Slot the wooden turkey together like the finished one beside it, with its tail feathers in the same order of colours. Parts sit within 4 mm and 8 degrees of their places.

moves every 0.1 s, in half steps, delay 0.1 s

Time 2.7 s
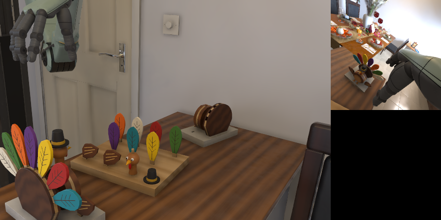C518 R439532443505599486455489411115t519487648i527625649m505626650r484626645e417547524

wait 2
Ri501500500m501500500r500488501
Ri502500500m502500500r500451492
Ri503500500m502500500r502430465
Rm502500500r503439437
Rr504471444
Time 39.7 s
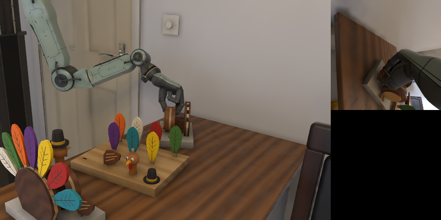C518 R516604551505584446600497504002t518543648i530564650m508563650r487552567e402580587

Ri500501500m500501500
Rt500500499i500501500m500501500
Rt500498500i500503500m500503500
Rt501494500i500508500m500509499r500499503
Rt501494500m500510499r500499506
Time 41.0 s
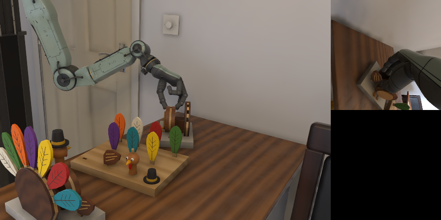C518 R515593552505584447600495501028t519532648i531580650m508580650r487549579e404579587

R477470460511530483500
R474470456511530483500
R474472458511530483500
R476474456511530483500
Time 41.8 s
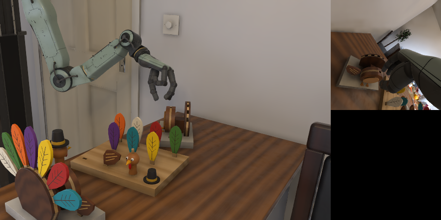C518 R505581535507591459586474457028t519532648i531580650m508580650r487549580e401580584

R472494456511530483500
R470498454509530483500
R470498454509530483500
R470496456511530483500
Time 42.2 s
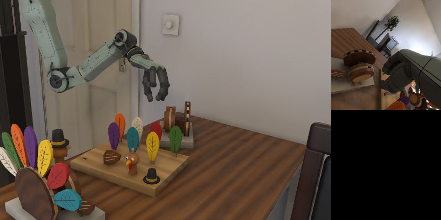C518 R499580525510593465570468436028t519532648i531580650m508580650r487549580e399581582

R468498458511530483500
R468500458509530483500
R468500457509530483500
R468498457511530483500
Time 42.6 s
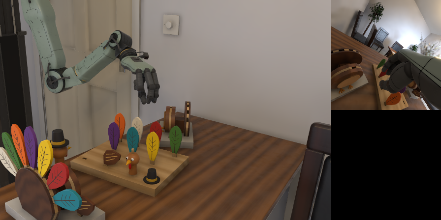C518 R492579516516594470548466419028t519532648i531580650m508580650r487549580e397581581

R468498458511530483500
R468498458509530483500
R466500459509530483500
R466500459511530483500
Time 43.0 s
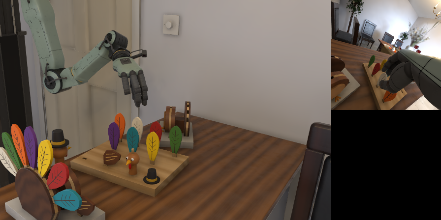C518 R485579506522594474523469408028t519532648i531580650m508580650r487549580e396581579

R466500459511530483500
R468500458509530483500
R469500460509530483500
R467500461509530483500
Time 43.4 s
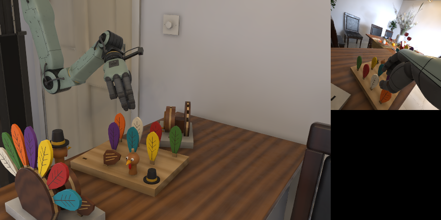C518 R478579497529592475498475403028t519532648i531580650m508580650r487549580e395581577

R467500461509530483500
R467498463509530483500
R469498464509528483500
R471500466509528483500
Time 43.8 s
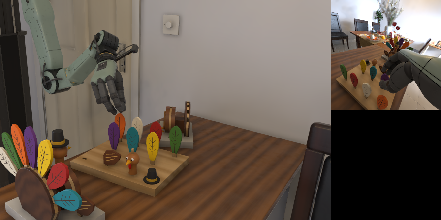C518 R471579488536590475472484405028t519532648i531580650m508580650r487549580e396580574

R476502472509526485500
R482502477507520489500
R491510487503512494500
R497518492502506498500
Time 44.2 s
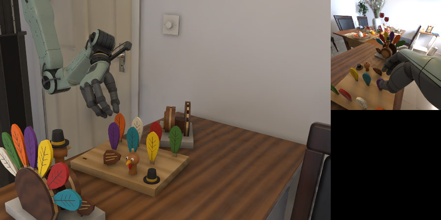C518 R466579482542587473454495411028t519532648i531580650m508580650r487549580e397579571

R500514496
hold
hold
hold
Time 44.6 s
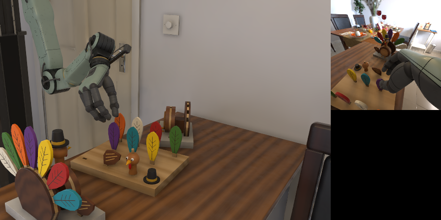C518 R466581481542587473451496413028t519532648i531580650m508580650r487549580e397580571

R502514500t500502500i500497500m500496500
R506530498t500504500i500496500m500495500
R508540495i500496500m500495500
R508546495t500503500i500495500m500495500
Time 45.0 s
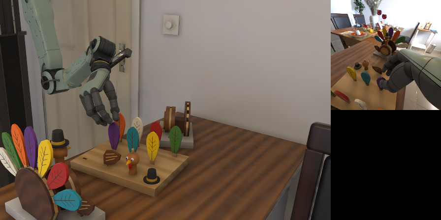C518 R467586480542587473451496413022t519535648i531577650m508576650r487549580e396580571

R508540495t500503500i500495500m500495500
R506528498i500495500m500495500
R502514498t500503500i500495500m500495500
R500504500t500503500i500495500m500495500
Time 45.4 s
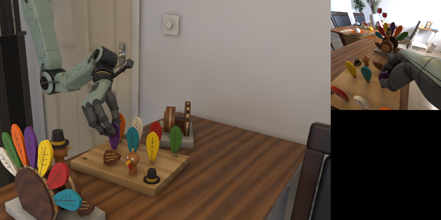C518 R468594479542587473452496413013t519538648i531571650m508570650r487549580e394580573

Rt500503500i500495500m500495500
Rt500503501i499495500m500495500
Rt500504501i499495500m500496500
Rt500504500i500496500
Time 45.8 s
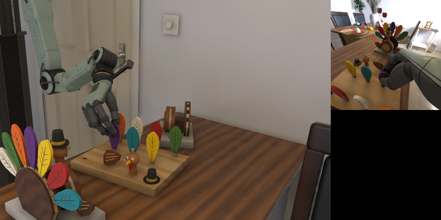C518 R468594479542587473452496413005t519541649i531565650m508564650r487549580e394581573

Rt500505498i500498499m500498498
Rt501511496i499496498m499495497r500500497
Rt502518493i498493496m499491495r500500496
Rt502519493i498492496
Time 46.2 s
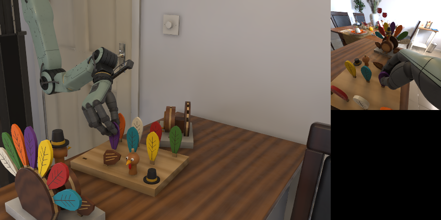C518 R468594479542587473452496413002t519543648i531564650m508563650r487549578e394581573

R500498500i498491497m499490496r500500497
R500484500r500500497
R502468500r500500497
R506454499500496500500t502518494r500500497
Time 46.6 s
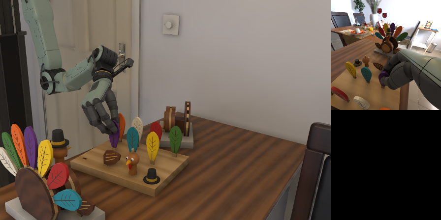C518 R468591479542587473451496413001t519543648i531563650m508563650r487549574e394580573

R512444501500490500500r500501497
R526442502500480500500
R540446503500470502500r500501497
R549448504500464502500
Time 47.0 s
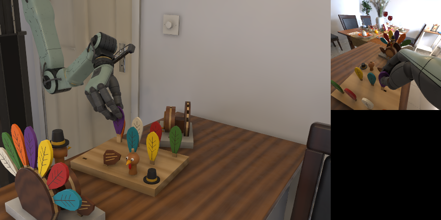C518 R473580480544587478462496408001t519543648i531563650m508562650r487550571e398579569

R553450506500464502500
R551452506500464502500r500501498
R551454508500464500500
R549458514500464500500
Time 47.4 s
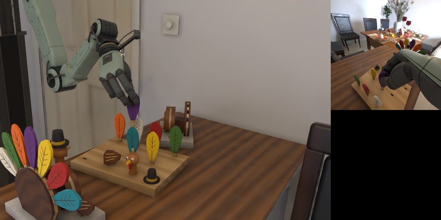C518 R484569482547588491489495401001t519543648i531563650m508562650r487550568e405575563

R546464520502464500500
R544470526502464500500
R541476531502464500500
R539482535502464502500
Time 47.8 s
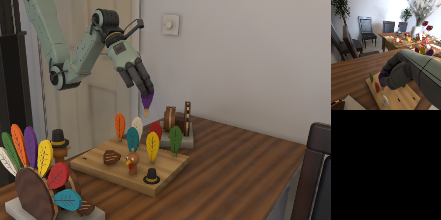C518 R495561487547588504517496401001t519543648i531563650m508562650r487551567e410571557

R539482537502464500500
R537484537504464500500
R535486537504464500500
R535490537502464500500
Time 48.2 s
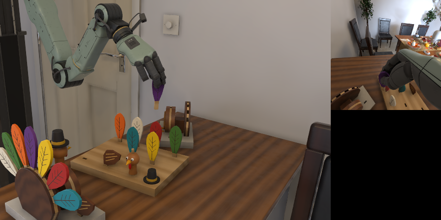C518 R503557496543589519543498410001t519543648i531563650m508562650r487551567e414568553

R537490537502464498500
R537490537502464498500
R535490535502466500500
R535492535502466500500
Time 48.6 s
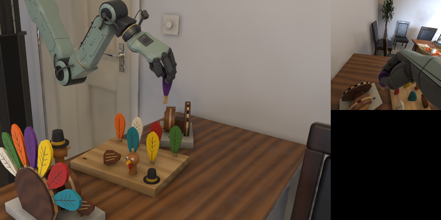C518 R511555505536588530566499425001t519543648i531563650m508562650r487551567e418565550

R535494537502464498500
R535494535502464498500
R533494535502464496500
R533496535502464496500
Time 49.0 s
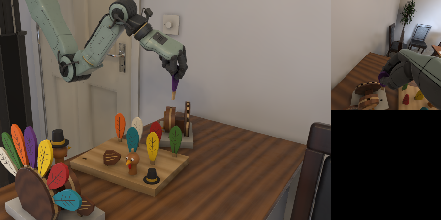C518 R518554514527588540584499446001t519543648i531563650m508562650r487551567e423560547

R533496535502466496500
R533496533500466496500
R531496534500466496500
R529496532500466496500
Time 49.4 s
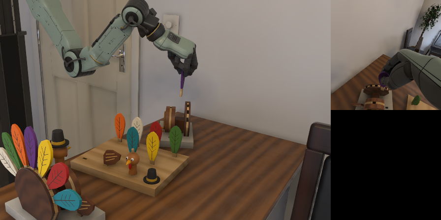C518 R525553522517587546596496471001t519543648i531563650m508562650r487551567e429555545

R527500530500468496500
R522508524502474498500
R513518517502480498500
R507526507500490498500
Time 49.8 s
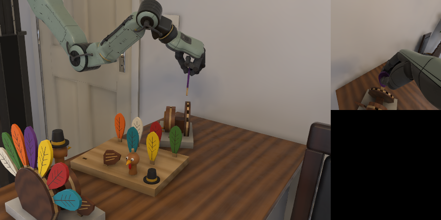C518 R530554528508586550600495494001t519543648i531563650m508562650r487551567e434549543

R502526502
R498516500
hold
hold
